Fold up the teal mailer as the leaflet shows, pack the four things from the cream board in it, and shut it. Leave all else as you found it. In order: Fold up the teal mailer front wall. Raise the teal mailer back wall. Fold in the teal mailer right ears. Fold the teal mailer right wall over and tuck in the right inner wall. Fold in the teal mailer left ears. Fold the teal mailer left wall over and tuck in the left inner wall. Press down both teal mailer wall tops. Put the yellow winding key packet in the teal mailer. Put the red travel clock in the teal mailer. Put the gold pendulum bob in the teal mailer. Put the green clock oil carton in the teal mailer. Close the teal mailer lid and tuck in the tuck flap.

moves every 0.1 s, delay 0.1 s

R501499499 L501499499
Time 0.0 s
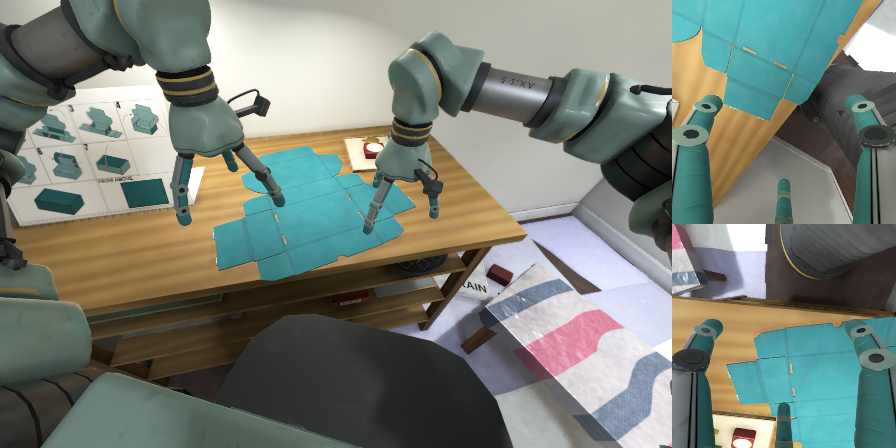C547 R531584342500600500402500522142t500418647i571541647m429541647e591531305 L459564329500600500598500478142t500582647i571459647m429459647e394528314 E513547

R501497499 L501497498
R501491499e499493501 L501491498e501493501
R500483498e499485501 L501482498e501484501
R500473498e499476501 L501473499e501475501
R500467498e499471500 L501467499e501470501
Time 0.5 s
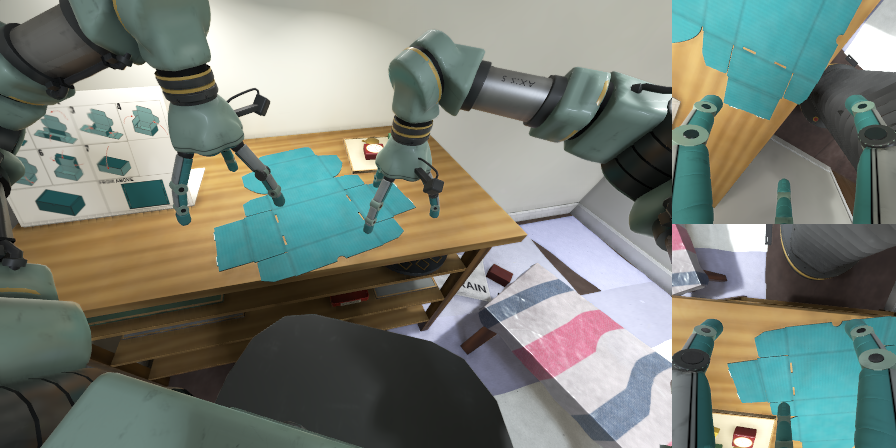C547 R531583342500600500402500522142t500418647i571541647m429541647e591531305 L459564329500600500597500478142t500582647i571459647m429459647e394528314 E513547

R501465499e498469500 L500465499e502469500
R501468499e498471500 L501468498e502471500
R501473499e499475500 L501473498e501475501
R501474498e499476501 L501474499e501475501
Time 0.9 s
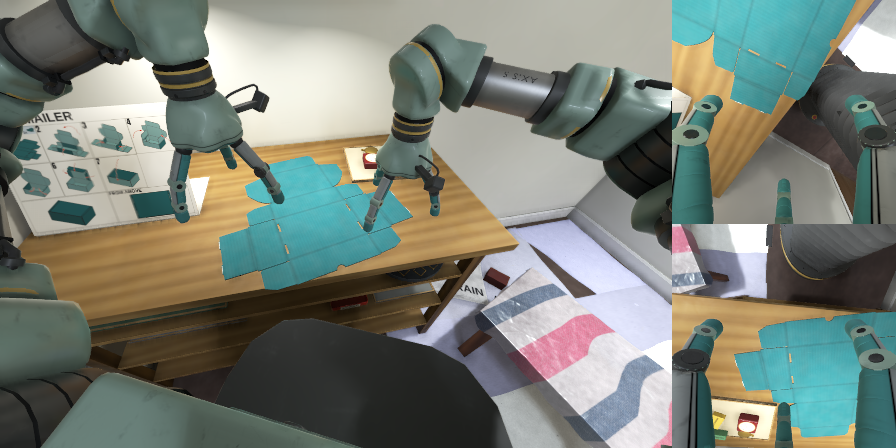C547 R531582342500600500402500522142t500418647i571541647m429541647e590530305 L459562329500600500598500478142t500582647i571459647m429459647e395527314 E513547

R501474498e499476501 L501474499e501475501
R501474498e499476501 L501474499e501476501
R501475498e499477501 L501474498e501476501
R501477499e499478501 L501476498e501478502
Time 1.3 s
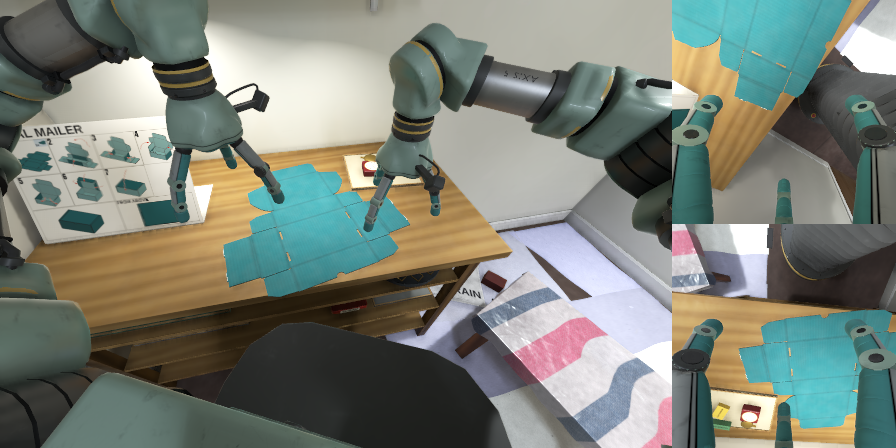C547 R531582342500600500402500522142t500418647i571541647m429541647e590530304 L459562329500600500598500478142t500582647i571459647m429459647e395527314 E513547

R501482499e500482502 L501482498e500481502
hold
hold
hold
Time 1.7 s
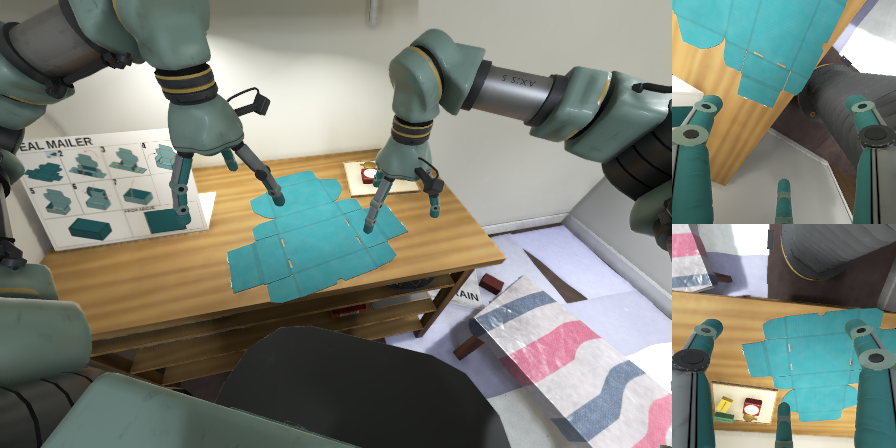C547 R531584342500600500402500522142t500418647i571541647m429541647e591531305 L459564329500600500597500478142t500582647i571459647m429459647e394528314 E513547

L500498499
hold
hold
L501498498
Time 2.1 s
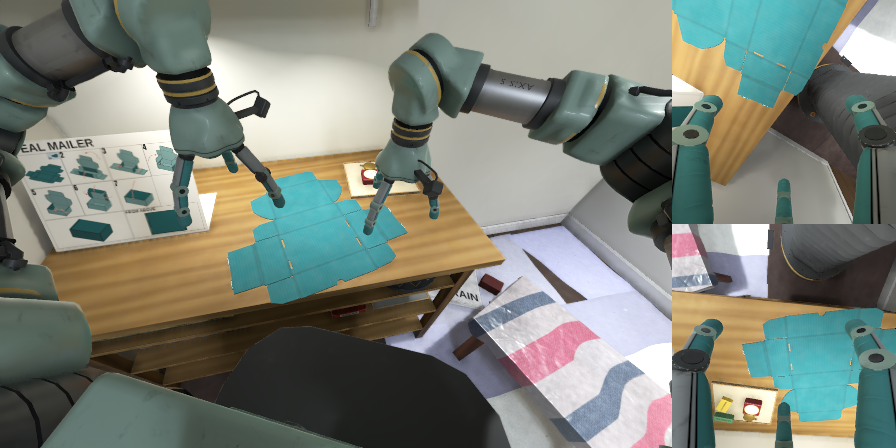C547 R531584342500600500402500522142t500418647i571541647m429541647e591532305 L459565329500600500597500478142t500582647i571459647m429459647e394529314 E513547

B499498505
B497494518
B495489534
B493483549
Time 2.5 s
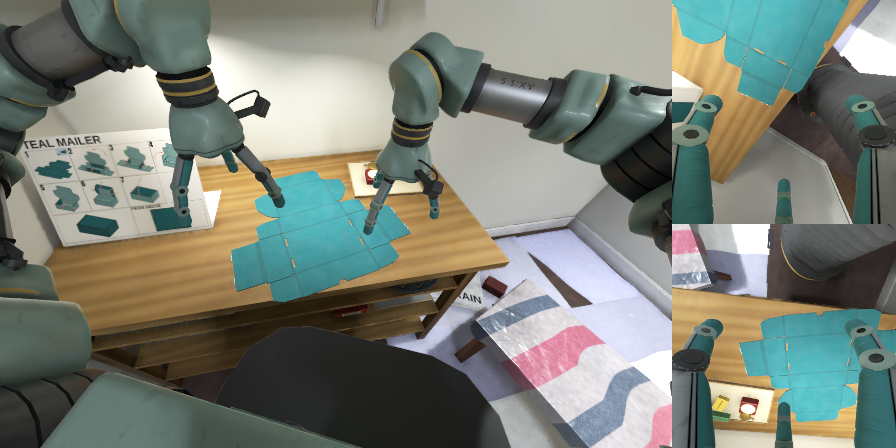C547 R532584342500600500402500522142t500418647i571541647m429541647e592531303 L459565329500600500598500478142t500582647i571459647m429459647e395528315 E513547

B492479560
B491476568
B491476572
B491476571
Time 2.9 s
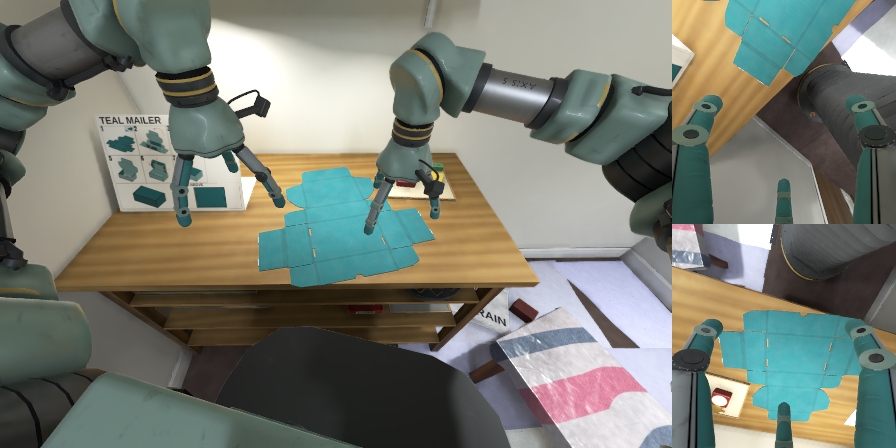C547 R532584342500600500402500522142t500418647i571541647m429541647e592531303 L459564329500600500597500478142t500582647i571459647m429459647e396528318 E513547

B491478566
B492480557
B494485545
B496490530
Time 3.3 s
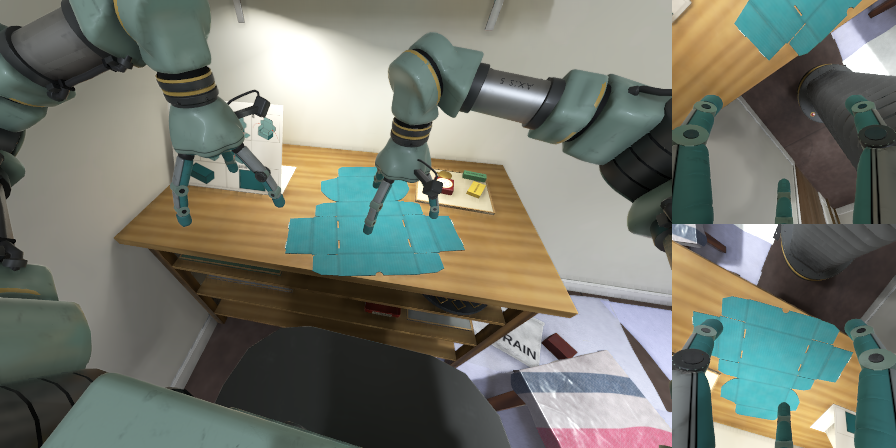C547 R531584342500600500402500522142t500418647i571541647m429541647e591531304 L459564329500600500598500478142t500582647i571459647m429459647e395529317 E513547

B498496514
hold
hold
hold
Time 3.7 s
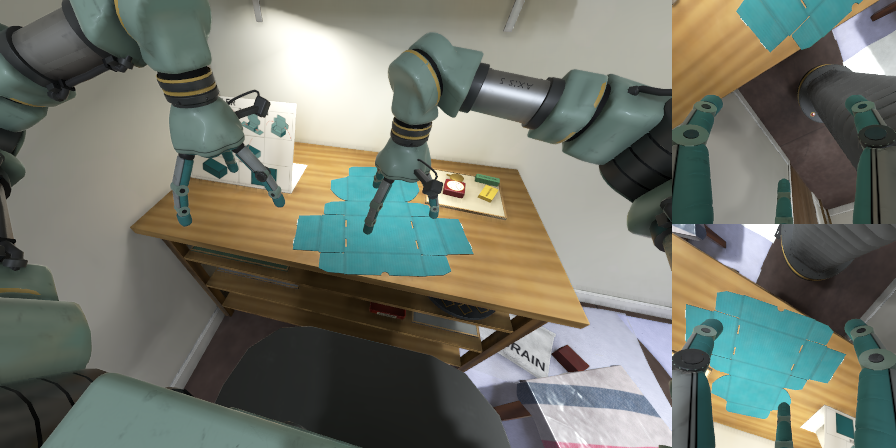C547 R531584342500600500402500522142t500418647i571541647m429541647e590531305 L459564329500600500598500478142t500582647i571459647m429459647e394529314 E513547

hold
hold
hold
hold
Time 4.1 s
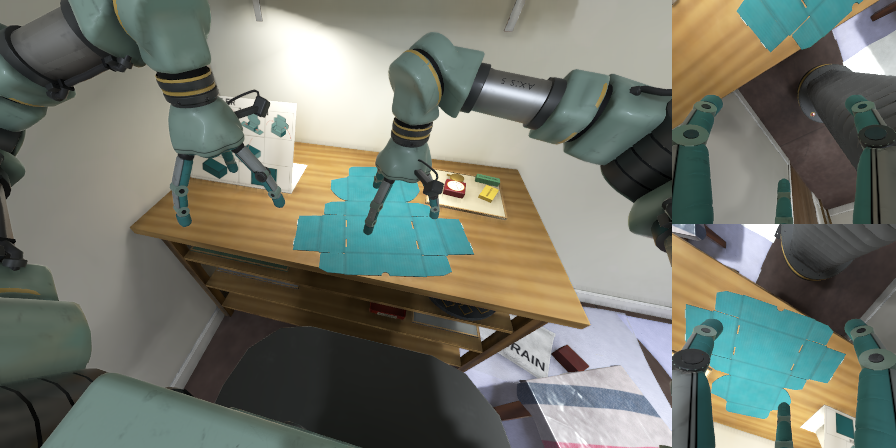C547 R531584342500600500402500522142t500418647i571541647m429541647e591531305 L459564329500600500598500478142t500582647i571459647m429459647e394529314 E513547

R500499499
hold
hold
hold
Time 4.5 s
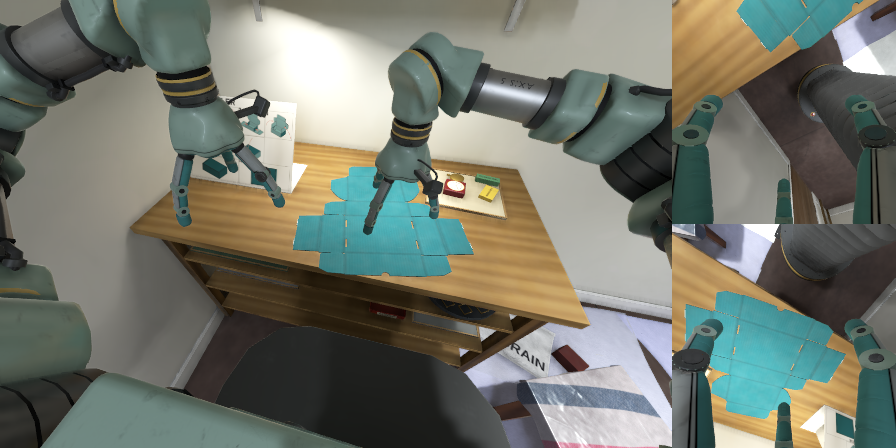C547 R531584342500600500402500522142t500418647i571541647m429541647e591531305 L459564329500600500598500478142t500582647i571459647m429459647e394529314 E513547

E499500
E486504
E464509
E447513
E448512
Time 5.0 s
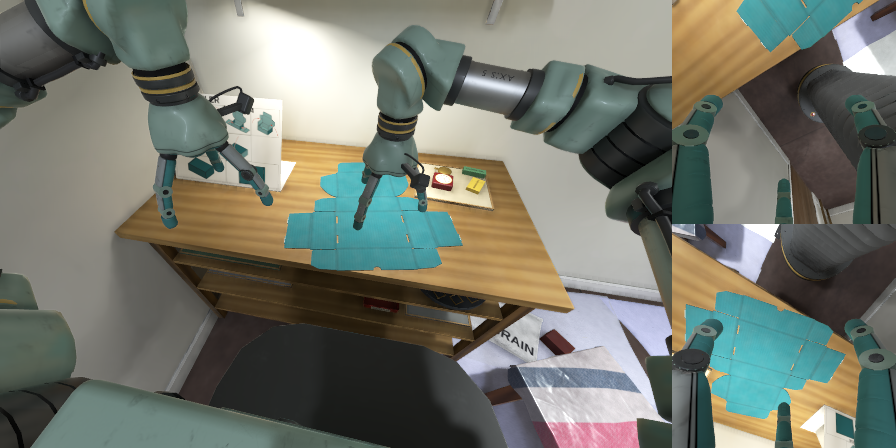C548 R523584344500600500401500514142t500418647i571541647m429541647e585531312 L451564326500600500599500485142t500582647i571459647m429459647e388528305 E509548

hold
hold
hold
hold
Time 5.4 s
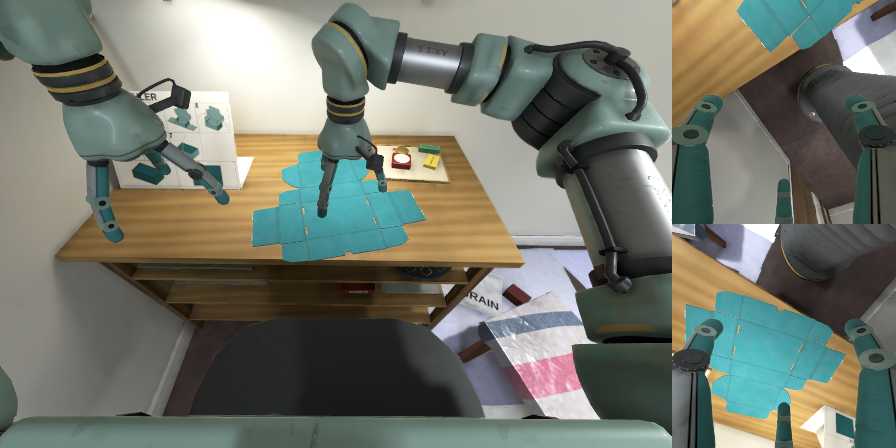C550 R506583346500600500400500500142t500418647i571541647m429541647e572530323 L438563317500600500600500500142t500582647i571459647m429459647e378528288 E500550

hold
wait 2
R507505508502499502500t500507500i494496500m506496500 L505507510500485497500t500492500i493504500m507504500
R512512517503498505500t500512500i490494500m510494500 L508515521500469495500t500488500i489506500m511506500
R516517525504498507500t500511500i490494500m510494500 L511522530499457492500t500489500i490506500m510506500
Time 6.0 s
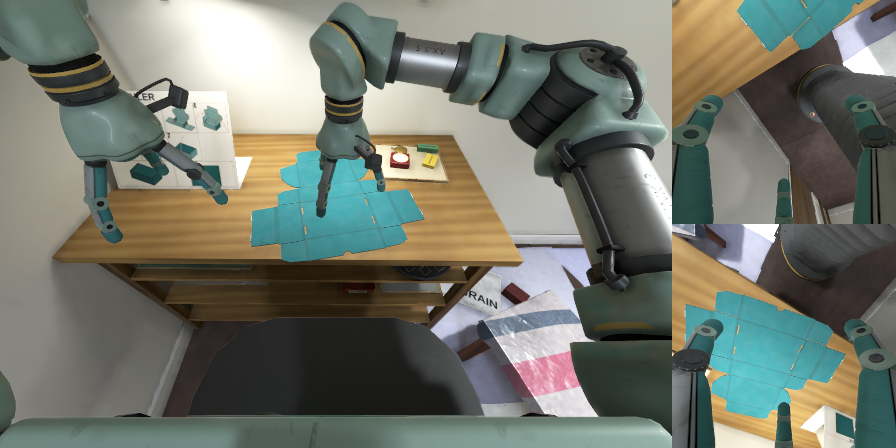C550 R505583347500600500400500499142t500420647i569540647m431540647e572531324 L438564318501600500600499504142t500580647i569460647m431460647e378528288 E500550

R518519527505498507500t500509499i491495499m509495499 L513524533499453492500t500491500i491505500m509505500
R518518527505497507500t500506500i491495500m509495500 L513524532500452491500t500494500i490506500m510506500
R518518526506497507500t500505500i491495500m509495500 L513524531500452492500t500495500i491505500m509505500
R517518526505497507500t500505500i496498500m504498500 L512524531500452492500t500495500i497502500m503502500
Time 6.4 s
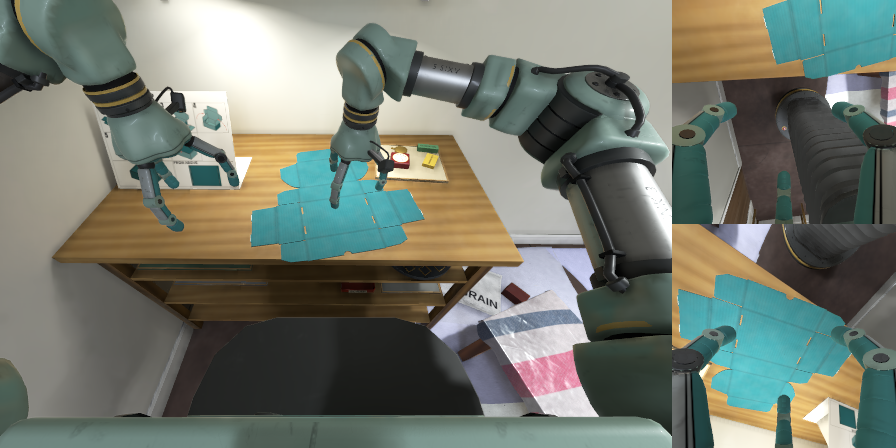C551 R510590356492600505400492496114t500434647i556532647m444532647e579537323 L441572328510600502585491552114t500566647i556468647m444468647e380537293 E500550

R517518526505498507500t500507500i497498500m503498500 L512524531500452492500t500493500i498501500m502501500
R518519527505498507500t500504501i490494500m510494500 L512524532500452491500t500497501i490506500m510506500
R518519527505497507500t500499500i499499500m501499500 L513524532500452491500t500501500i498501500m502501500
R518519527506497507500t500501500i499500500m501500500 L513525532499452491500t500500499i498501500m502501500e513535513
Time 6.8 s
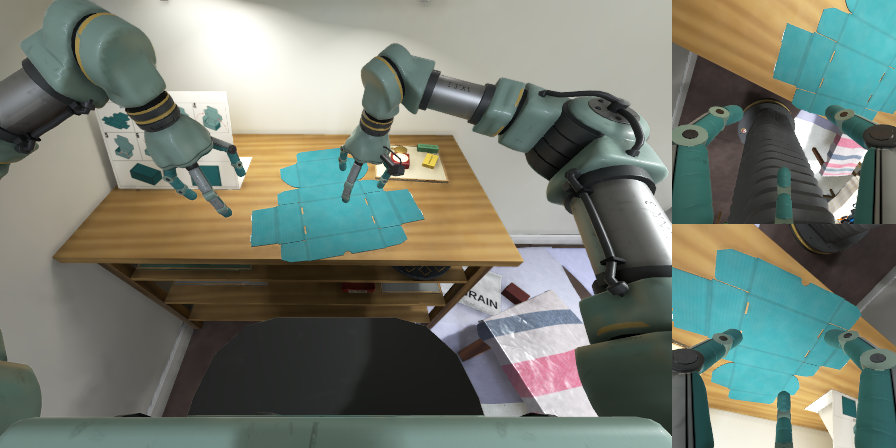C550 R515596365484598510401485492100t500440647i549528647m451528647e585544322 L445580339516598509544485589100t500560647i550471647m450471647e382547297 E500550

R517518527506497507500i504502500m496502500 L513525532499452491500t500498499i504498500m496498500e516536514
R518519527506498507500 L513527532497453489500
R517518527505498507500 L513527534496453487500
R517519526505497507500t500501500 L513530535494454485500t500499500
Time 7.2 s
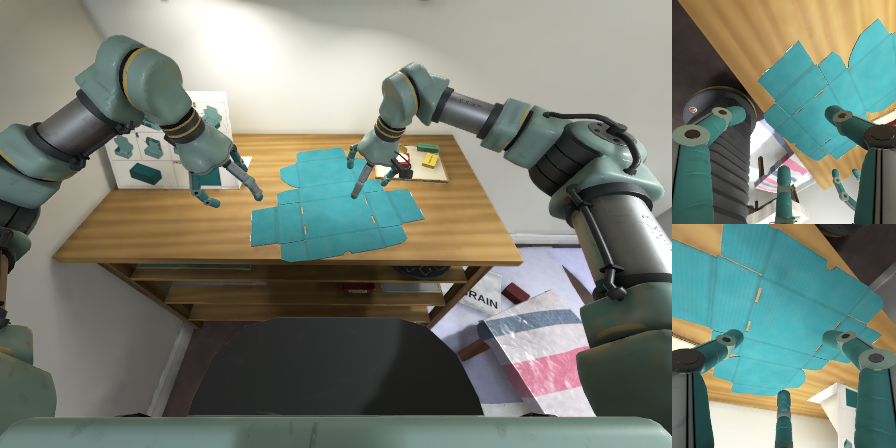C551 R520602375476596515403477488099t500441647i550528647m450528647e589551321 L449589351520596517490485598099t500559647i549472647m451472647e386558301 E500550

R517519526505497507500 L513531535493455484500
R517519526506497507500 L513532535492456483500
R517518527506498507500 L514533536492456482500
R518519527505498507500 L513533536492456481500
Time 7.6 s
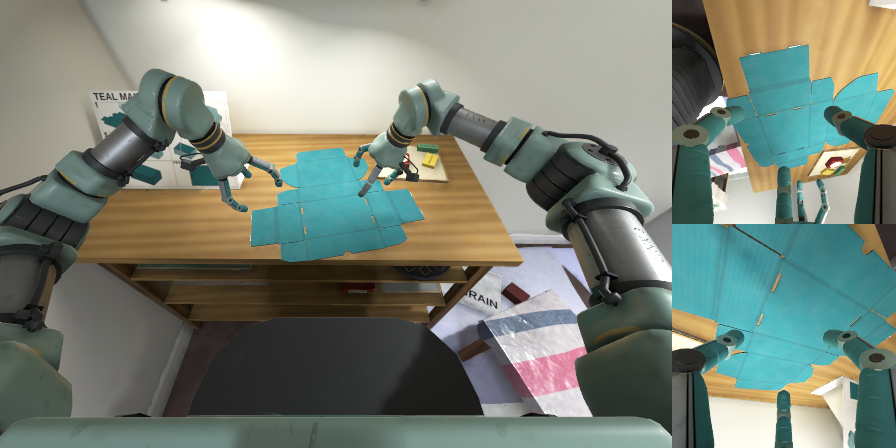C551 R526609384467593519406470483100t500442647i550529647m450529647e592558319 L453599363527594522440499580100t500558646i550471647m450471647e392571304 E500550

R517518527505498507500 L513533536492455481500e526537504
R517519527505497507500 L513533535492455481500e525532503
R516519526506497507500 L513533535492456481500e525527504
R517519526506497507500 L514533535492456481500e525523504
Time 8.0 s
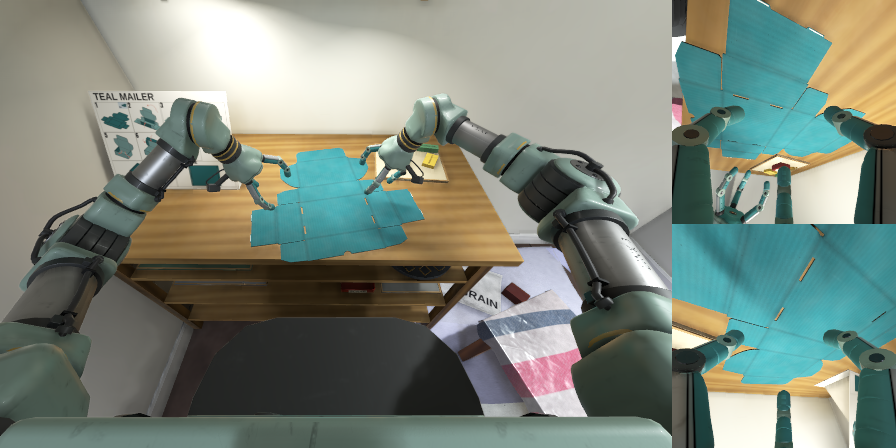C551 R531616394459588523409464479100t500442647i550529647m450529647e591564319 L458610376534590528411521540100t500558646i550471647m450471647e400583305 E500550

R516518525505498507500 L513531534492458482500e525519505
R512512517504499505500 L510522524495470487500e518511505
L505511512497483493500e511506503
R502500501
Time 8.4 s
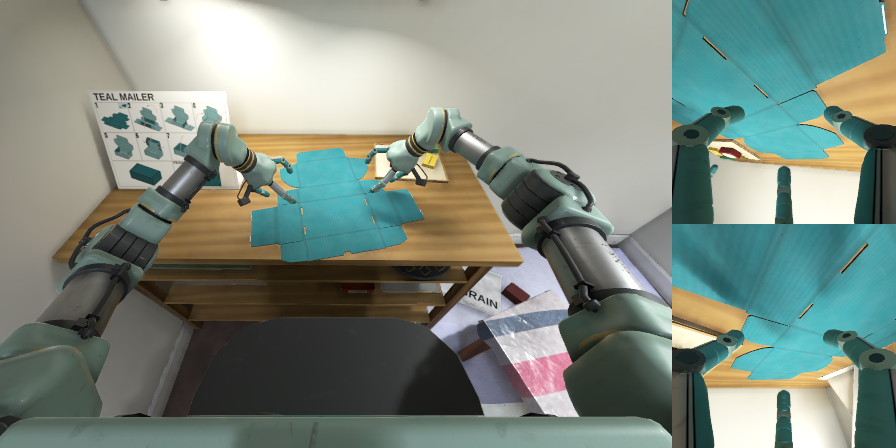C551 R536622402452584526413458474100t500442647i550529647m450529647e587569319 L462621387537585537409542494100t500558646i550471647m450471647e407590306 E500550

hold
hold
hold
hold
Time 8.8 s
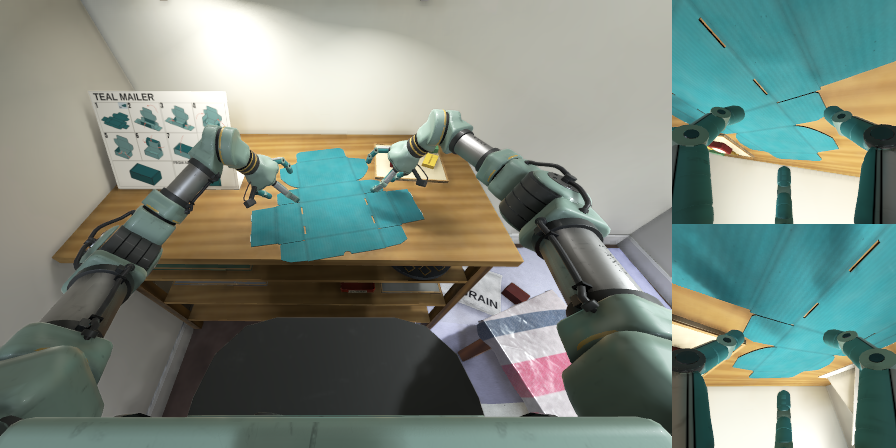C551 R536622403451583528413458474100t500442647i550529647m450529647e587570320 L462622389537585538411544489100t500558646i550471647m450471647e408591306 E500550

hold
R499497497 L500497498
L500496498
R500497497
hold
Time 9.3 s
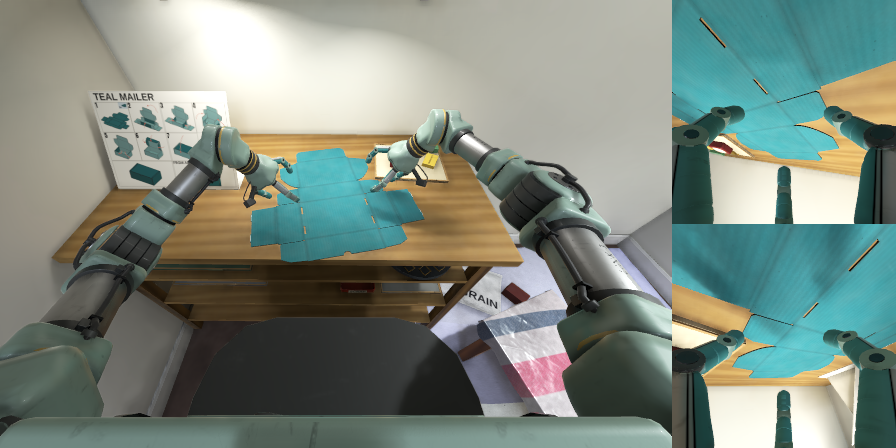C551 R536622403451583528413458474100t500442647i550529647m450529647e587570319 L462622388536585538411544489100t500558646i550471647m450471647e408590306 E500550

hold
hold
R499510499498500500500 L500511500
R498522500497499500500 L500523501
R498527500 L501528501
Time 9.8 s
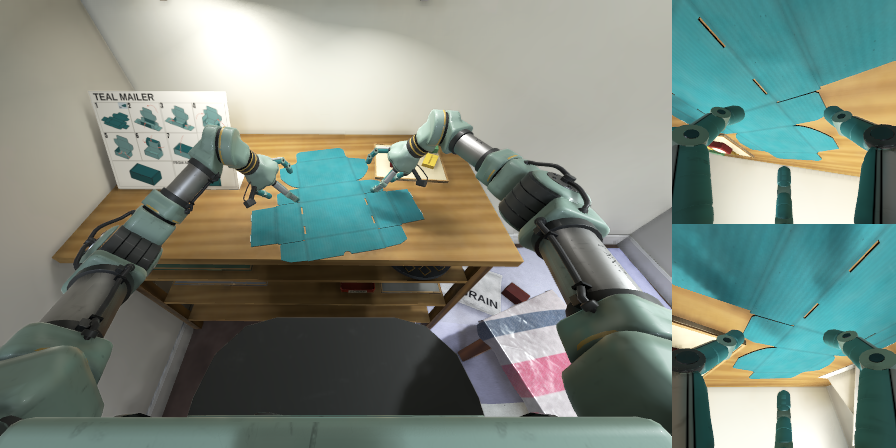C551 R536624403451583527413458474100t500442647i550529647m450529647e587570320 L462623389536585538411544489100t500558646i550471647m450471647e408591306 E500550

R498522499 L501523501
R498513496499500500500 L503514498
R497507490 L504507492
R497503478 L503503480
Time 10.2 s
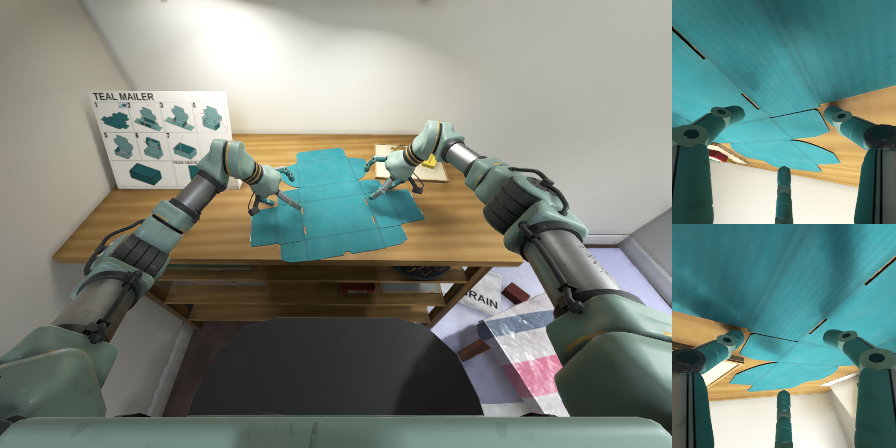C551 R535631403451584524413457474100t500442647i550529647m450529647e582573320 L463631389537585538411544489100t500558646i550471647m450471647e410595304 E500550

R496501466 L499501468
R496500456 L497500459500501500500
R495500451499501500500 L495500455500502500500
R496500450498502500500 L495500457500503500500
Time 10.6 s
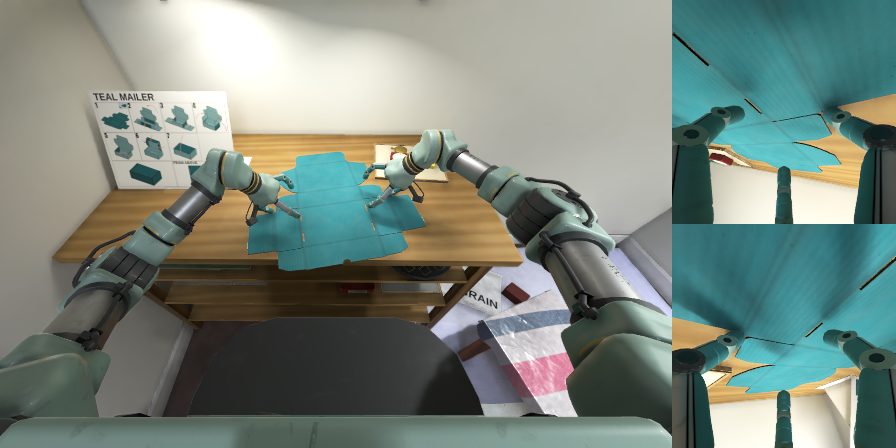C551 R534632393452584525413457474099t500442647i550529647m450529647e592576316 L463631379536585539410543490099t500557646i550471647m450471647e405598300 E500550

R496500451498504500500 L495500462500504500500t500502500
R498500453498506501500 L496500470499506500500
R500500456499508501500t500499500 L498499477499508500500
R503500458499509501500t500499500 L500499483499509499500
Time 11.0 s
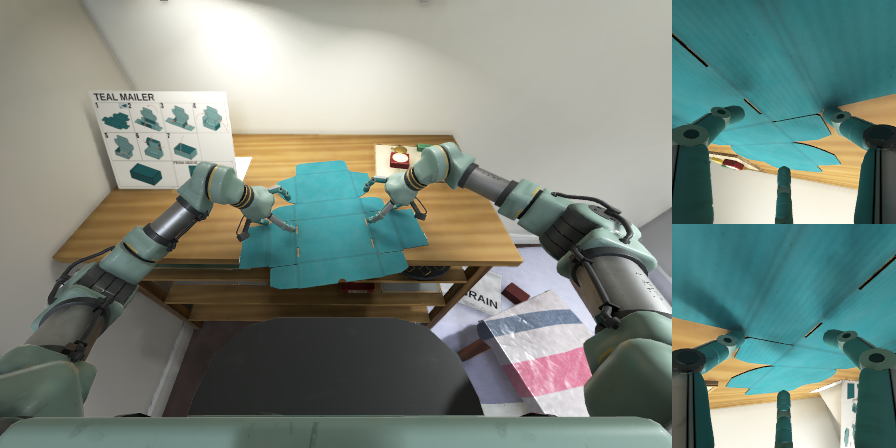C550 R533632378453584526412457479099t500443647i550529647m450529647e604578309 L461632368538585537410543494099t500557646i550471647m450471647e397600293 E500550

R504500461499509501500t500498499 L503499487500510499500t500503500
R505500466498509501500 L504500490500509499500
R505500471498508501500 L505500493500508500500
R505499478498507500500 L504500495499506500500
